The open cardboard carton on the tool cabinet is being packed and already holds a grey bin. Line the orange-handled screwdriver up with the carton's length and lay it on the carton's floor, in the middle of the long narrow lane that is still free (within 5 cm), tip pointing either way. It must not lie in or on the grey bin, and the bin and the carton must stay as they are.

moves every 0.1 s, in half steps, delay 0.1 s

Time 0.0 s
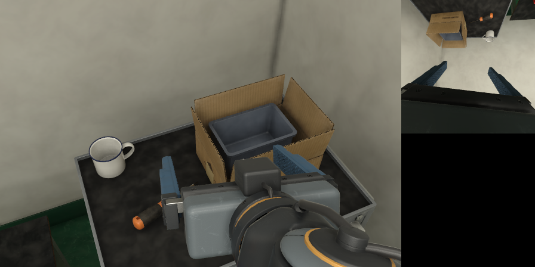C547 R504592322486554583401496486128e608555215

hold
R497512505496502503500
R491534513491506509500
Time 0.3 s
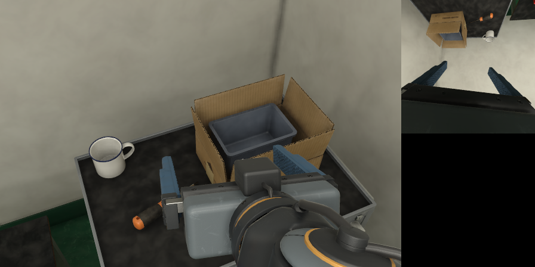C547 R504592322486555582401496486128e608555215

R482562524484512521500
R476586532476518532500
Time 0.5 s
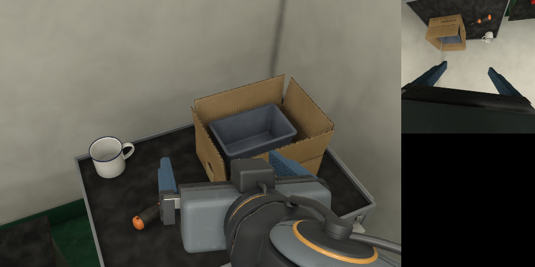C547 R502597324486558580401490489128e606554216

R473598538471524541500
R470600538469530549500
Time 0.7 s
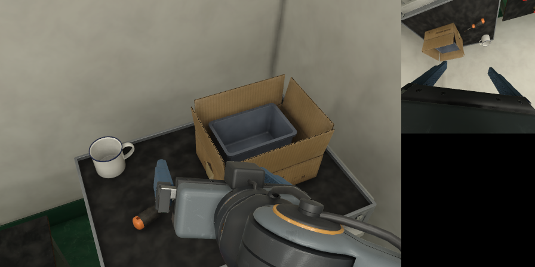C547 R499607328483563576403476499128e601554217

R472596535469534554500
R473588533469534554500
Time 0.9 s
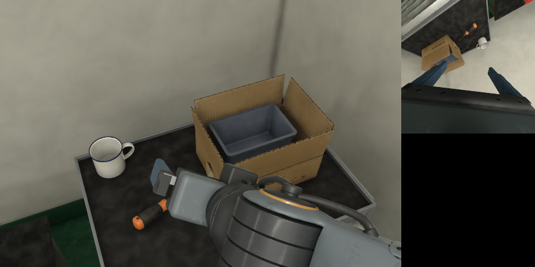C547 R496618332480569570410458515128e596553220

R474582531469534554500
R474578531470536552500
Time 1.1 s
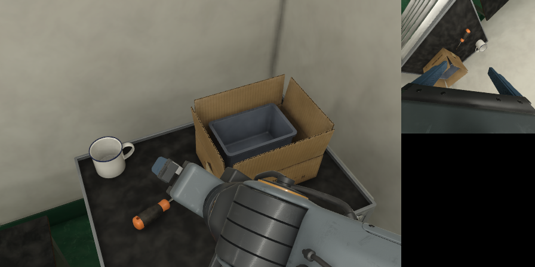C547 R493627336475572565423444532128e591553223

R474576531470538552500
R474574531470540552500
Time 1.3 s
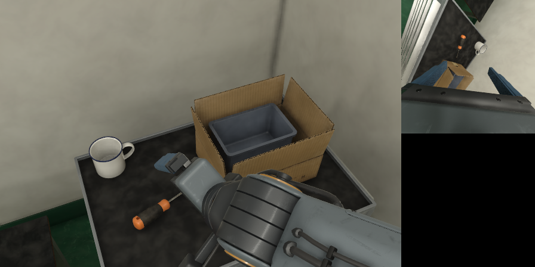C547 R490636339469574560441435549128e587552226

R477572531471542550500
R477572531472542548500
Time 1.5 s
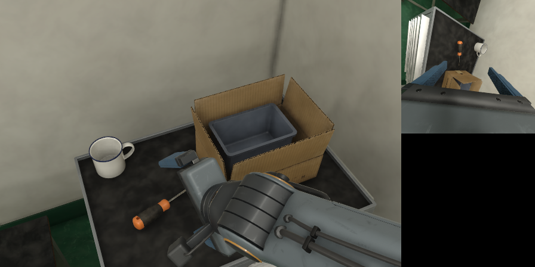C547 R487644343464574557464433564128e582553231

R476572532473542547500
R475574534472544548500
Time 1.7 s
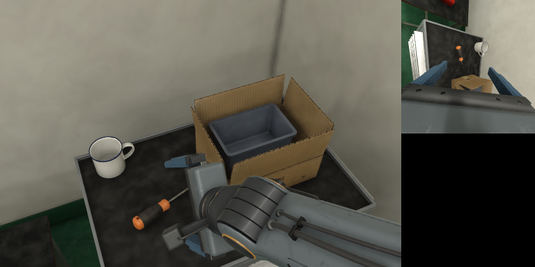C547 R485652346460573555487436576128e578553236

R474576536472544548500
R473578538473544547500
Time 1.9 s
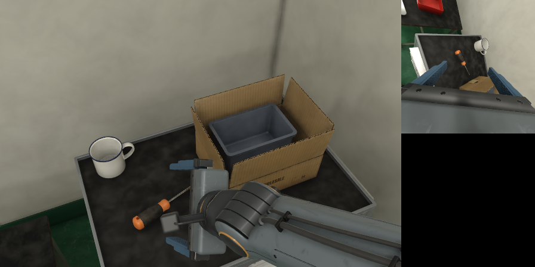C547 R482661350457572555512445582128e574555242

R472582539473546545500
R470590543473548545500
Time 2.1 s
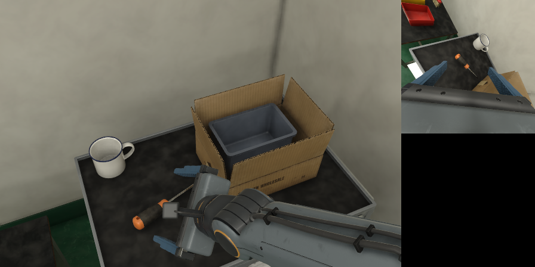C547 R479669354454570555535458583128e568557248

R468594546475546541500
R467594548478542536500
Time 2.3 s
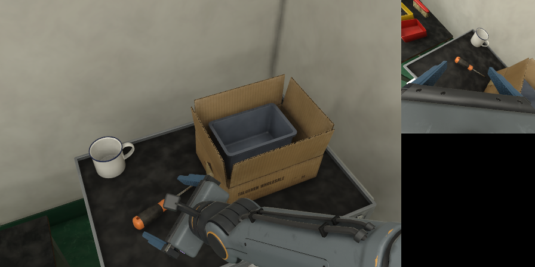C547 R476680359453568557556474578128e562560256

R469584545484534530500
R471568537488524523500
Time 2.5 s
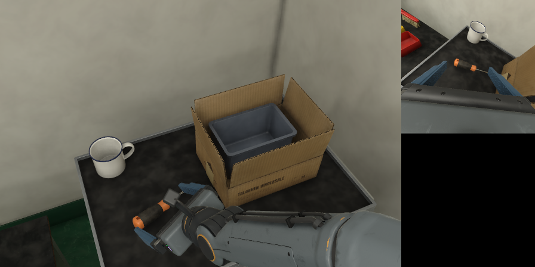C547 R472690365454566559571488570128e555566265

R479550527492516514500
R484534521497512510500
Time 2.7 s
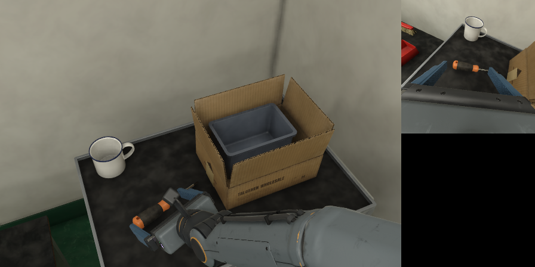C547 R469697369454565560577496564128e549571271

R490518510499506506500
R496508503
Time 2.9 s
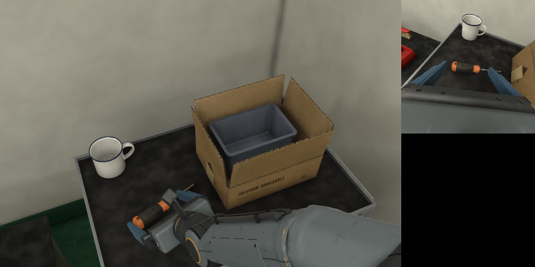C547 R468700371454565561579499561128e546574274

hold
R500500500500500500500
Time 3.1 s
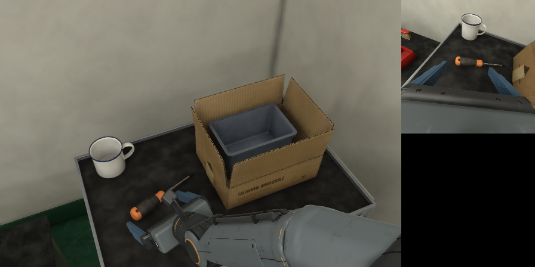C547 R468700371454564561580500561128e546575275

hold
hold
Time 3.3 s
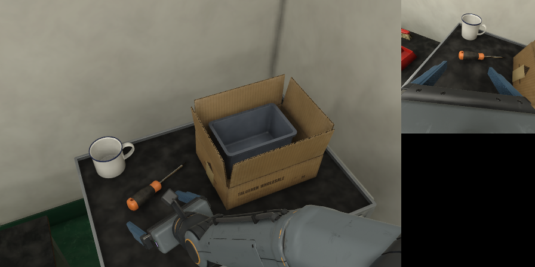C547 R468700371454564561580500560128e546575275

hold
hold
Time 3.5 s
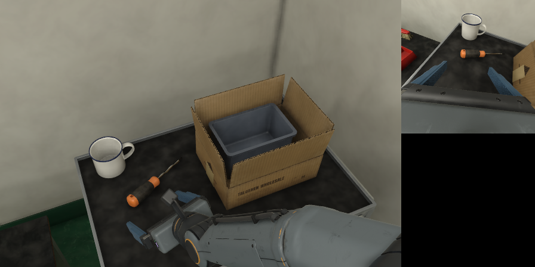C547 R468700371454564561580500561128e546575275

hold
R496494516501496503500
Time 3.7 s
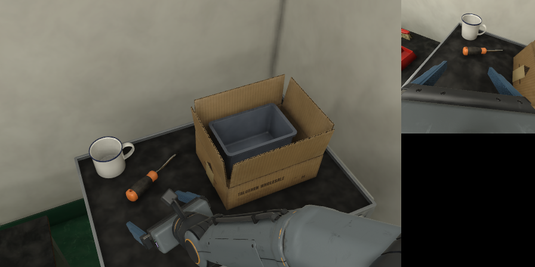C547 R468700371454564561580500561128e546575275

R491490534503492504500
R488492543501488503500
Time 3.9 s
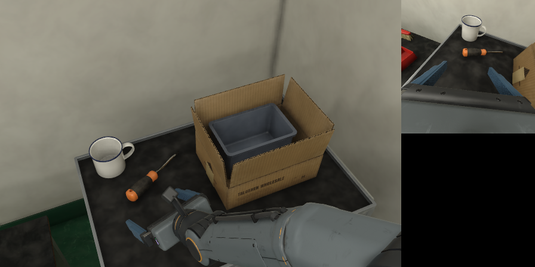C547 R467700372453564561579500561128e546575276

R485494544499484502500
R486496547499482502500
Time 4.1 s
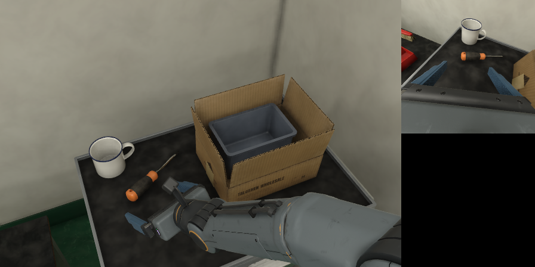C547 R465699378449563558575501566128e546577278

R484502546500484500500
R483508543499486497500
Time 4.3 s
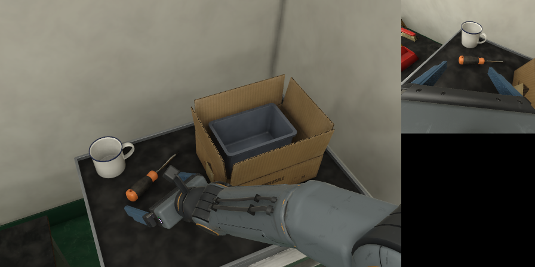C547 R464699383445563554571501571128e547579282

R485512533499490497500
R490514519499494497500
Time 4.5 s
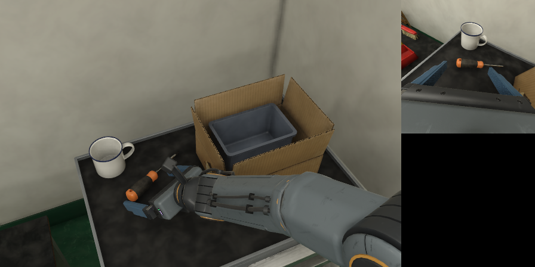C547 R462699387443564552568501573128e547582286

R493508508
hold
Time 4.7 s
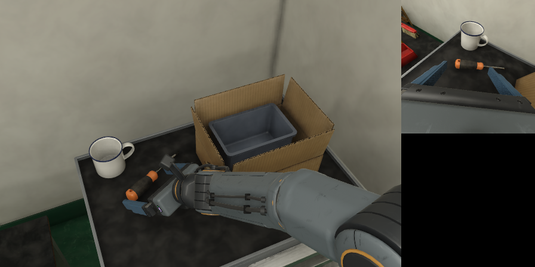C547 R461701389443565550566500575128e546585288

hold
hold
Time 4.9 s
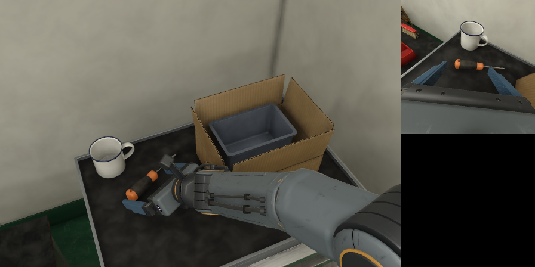C547 R461701390443565550566500575128e546585289

R494508511500498500500
R487516520
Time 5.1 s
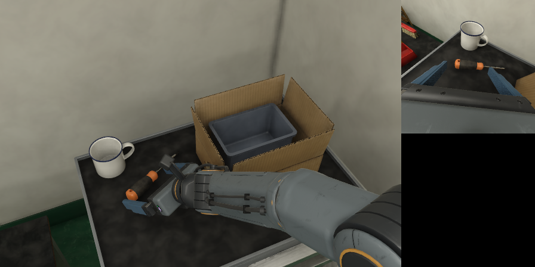C547 R461701390443565550566500575128e546585289

R485522519500498500500
R485518515
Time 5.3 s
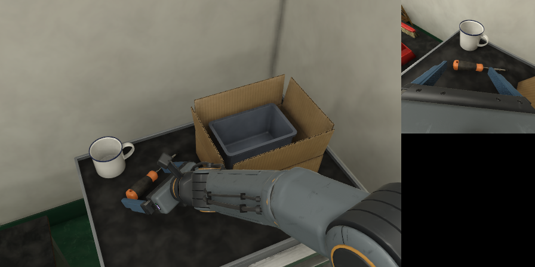C547 R459703392442565550566500576128e545587291

R489516512
R493512510
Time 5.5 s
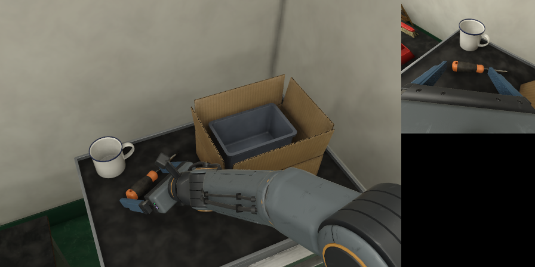C547 R458705394442565550565500576128e543590292

hold
R499500502
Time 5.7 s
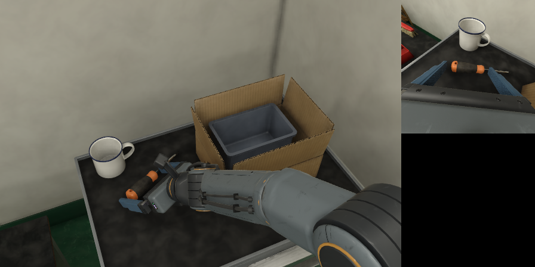C547 R457707395442565550565500576128e542591293

R500498500502500501466
hold
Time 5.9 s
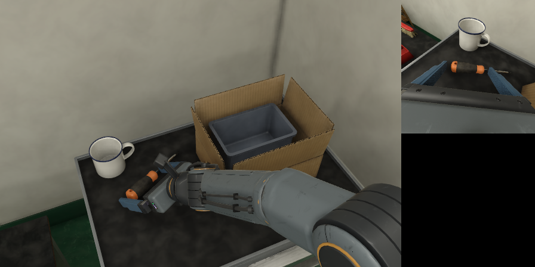C547 R457707395442564550565500576128e542592294

R500500500500500500500
hold
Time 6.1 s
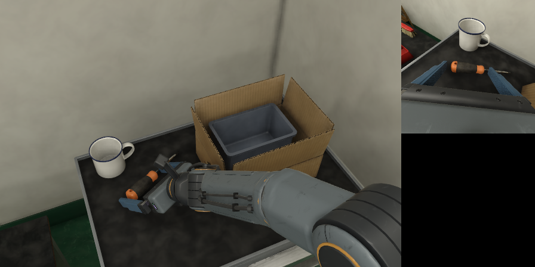C547 R457707395442564550565500576128e542592294

hold
hold
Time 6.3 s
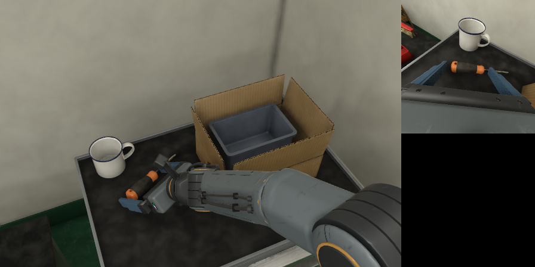C547 R457707395442564550565500576128e542592294

hold
hold
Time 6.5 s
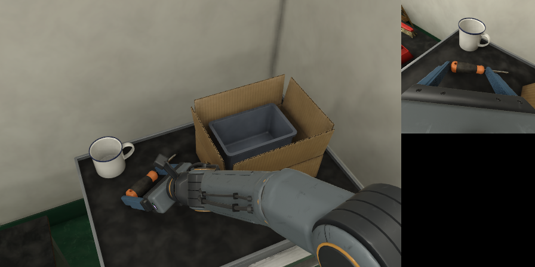C547 R457707395442564550565500576102e542592294

hold
hold
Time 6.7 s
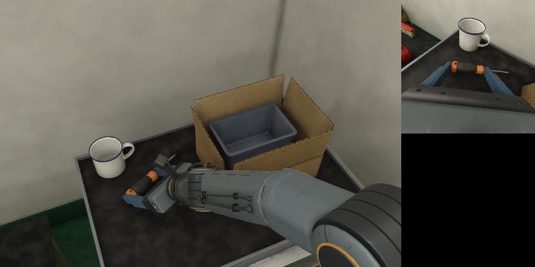C547 R457707395442564550565500576101e542592294

R500500500500500500491
hold
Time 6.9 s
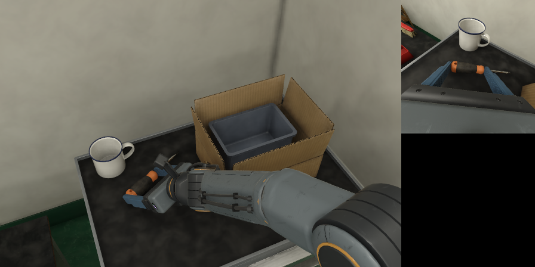C547 R457707395442564550565500576101e542592294

hold
R493480496502500501500
R486456492504498502500
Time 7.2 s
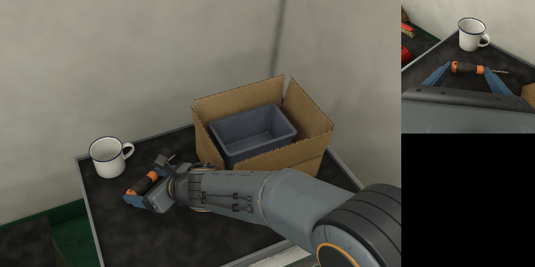C547 R457707395442564550565500576101e542592294

R480428491509500500500
R478408490511502501500
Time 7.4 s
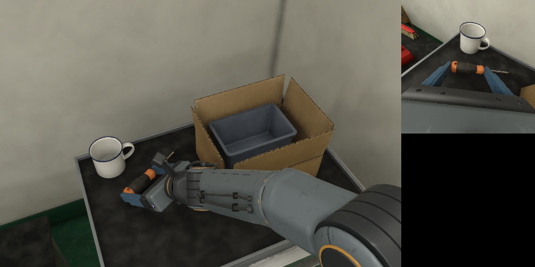C547 R455704394441564550565500576100e543590292

R477390488512504502500
R486384492513506500500
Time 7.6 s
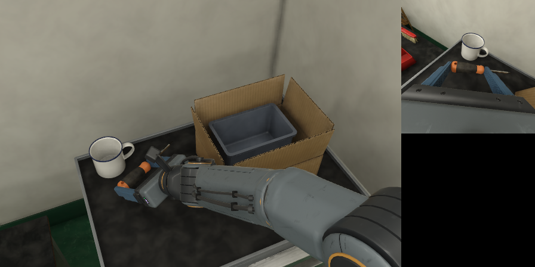C547 R453696394441562553565497576101e543585287

R499382493511510501500
R518382496509512500500
